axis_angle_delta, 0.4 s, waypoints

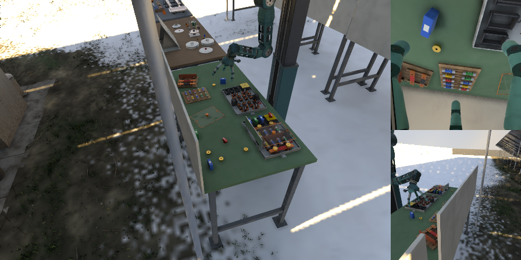R 342 1 980, 35 -1 -94, 22 97 7, 148, tips 0 -84 153, 73 42 153, -73 42 153. Base. Camera 565 1535 1890, 2 -72 -69, -99 6 -9

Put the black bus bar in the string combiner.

position: -0.1 0.0 0.0; rotation: 0.18 -0.98 0.11 0.1; middle: 0.0 0.0 0.0
base: 4.7 0.3 6.9
